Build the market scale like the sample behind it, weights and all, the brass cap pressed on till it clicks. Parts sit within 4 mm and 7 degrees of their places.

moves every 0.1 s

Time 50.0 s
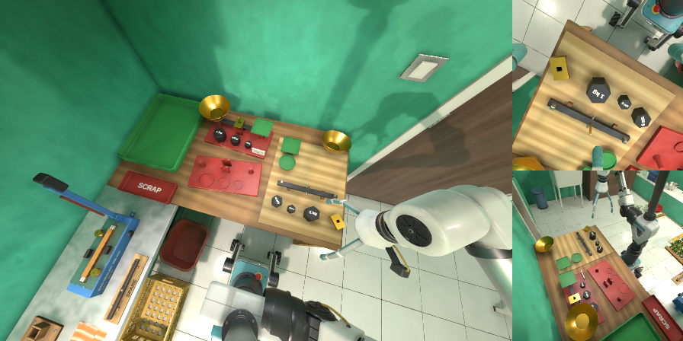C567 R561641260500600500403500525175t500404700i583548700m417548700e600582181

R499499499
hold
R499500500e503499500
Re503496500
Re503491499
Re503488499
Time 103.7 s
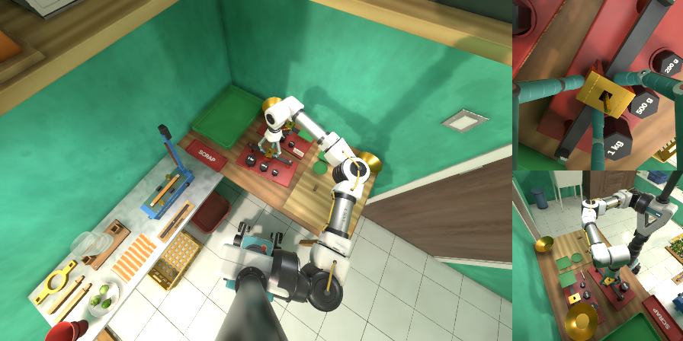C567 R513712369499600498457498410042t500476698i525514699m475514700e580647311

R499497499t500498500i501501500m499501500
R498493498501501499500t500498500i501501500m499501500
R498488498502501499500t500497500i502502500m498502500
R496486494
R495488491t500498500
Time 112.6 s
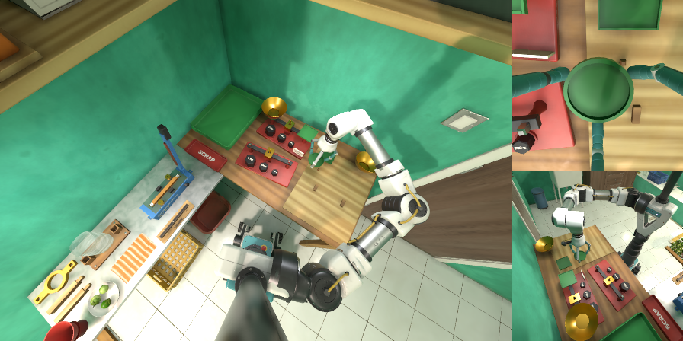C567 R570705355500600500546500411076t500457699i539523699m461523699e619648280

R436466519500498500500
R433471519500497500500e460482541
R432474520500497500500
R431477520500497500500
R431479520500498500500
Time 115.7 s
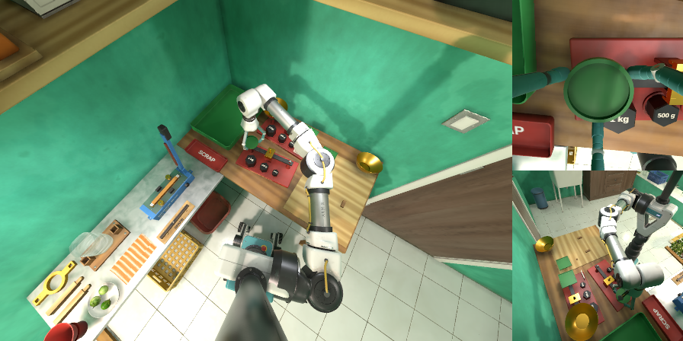C567 R486705380500600500556500417076t500457699i539523699m461523699e549643317

R499506499
R499506499i481490497m519491497
R499505499
hold
hold
Rt500512499i482490497m518490497
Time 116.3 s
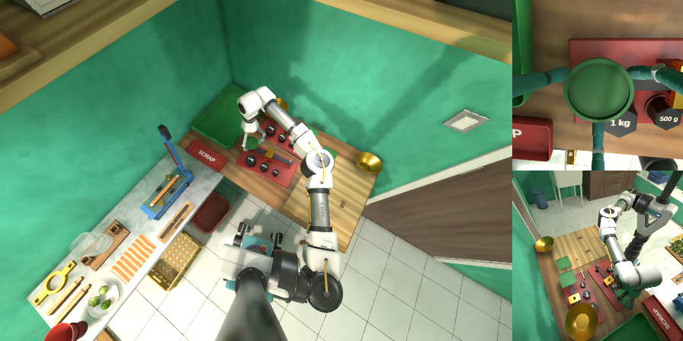C567 R486707380500600500556500417076t500457699i539523699m461523699e549644317

R499499499t500506499i491495499m508495499
R499496499t500500499i500500501m500501500
R501484499t500499500i501501500m499501500
R505471498t500499500i501501500m499501500
R520461496499499500500t500498500i501501499m499501500
R536460493499498500500t500495500i504502500m497502500
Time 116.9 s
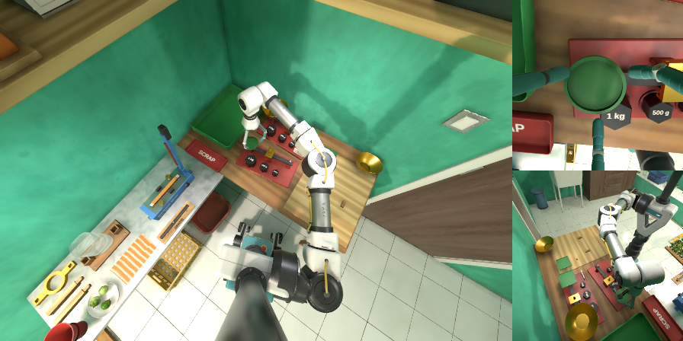C567 R488700379500600500556500417080t500455699i541524699m459524699e551640316

R555466492499497500500t500490501i508504500m492504500
R567473491500496499500t500486501i512506500m488506500
R574481490499494499500t500484500i514508500m485508500
R576486489499493499500t500483500i515509500m485508500
R577490489499492499500t500483500i515509500m485508500
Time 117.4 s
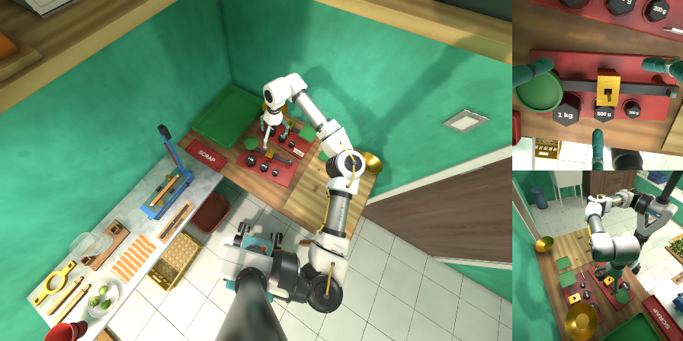C567 R515690377501600499562499421123t500433700i559534700m441534700e572636311

R577492489499492499500t500484500i515508500m485508500
R577494489499492499500t500484500i515508500m485508500
R577495489499492499500t500484500i514508500m487508500
R577497489499492499500t500490500i508504500
R577499489499492498500
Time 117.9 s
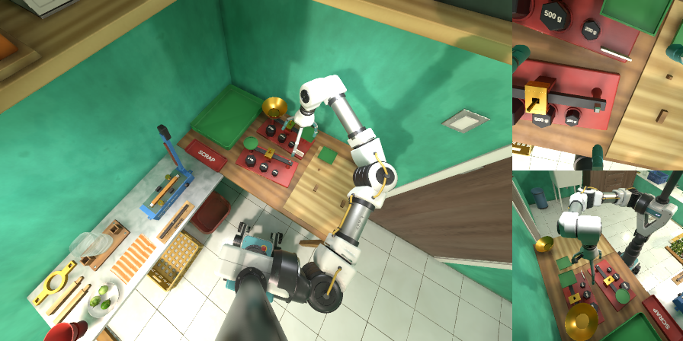C567 R548687373502600498571498429175t500406700i582547700m418547700e594636301

R577501489499492498500
R577503490499492498500
R576507490499492499500
R576513490499492499500
R573522490499492499500
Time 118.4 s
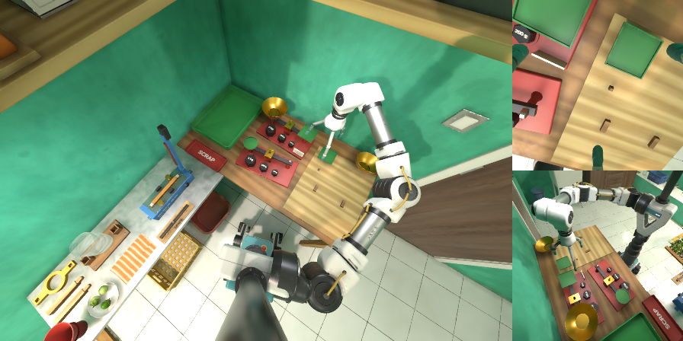C567 R581690370503600497579496438175t500405700i582547700m418547700e608638290

R567531490499493498500
R555545492499494498500
R541556494500495499500
R524559496500496499500
R512553497e507522493
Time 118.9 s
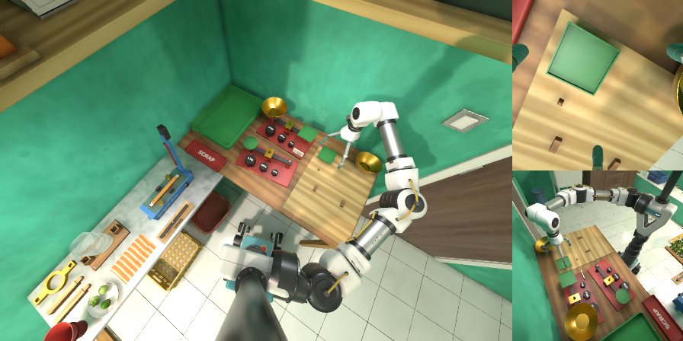C567 R603709367504600497584494445175t500405700i582547700m418547700e616647282

R503534498
hold
hold
hold
hold
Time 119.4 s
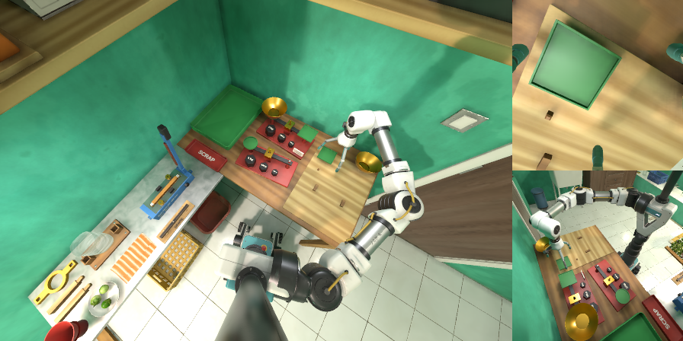C567 R604719368505600497584494446175t500405700i582547700m418547700e617651282

R499499499
R499502500
R499508500
R499514501
R499517500
R499515500
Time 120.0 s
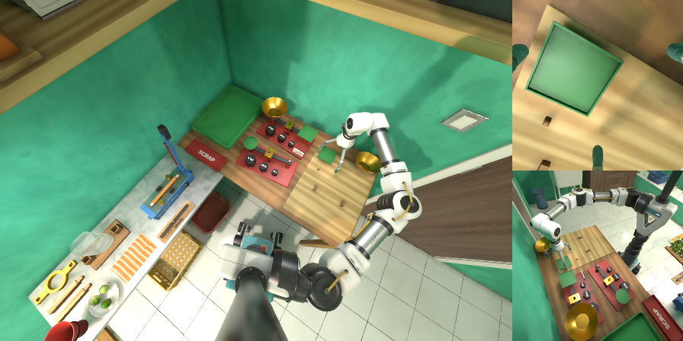C567 R605723368505600497584494446175t500405700i582547700m418547700e617652282

hold
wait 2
R498499499
hold
Rt500500499i499500499m500500499
Rt500504500i491495502m508495502
